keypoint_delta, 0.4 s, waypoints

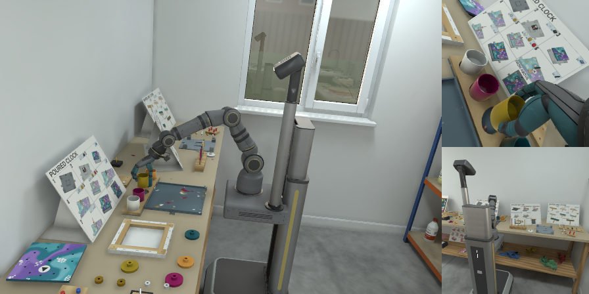R -294 722 1480, 0 100 0, -95 0 -31, 45, tips 13 9 104, 18 66 105, 3 67 105. Base. Camera 1625, 3 34 94, 100 -9 0

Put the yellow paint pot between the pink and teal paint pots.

R500509499486501497514501505t501521497i499486498m501491498 B500500500
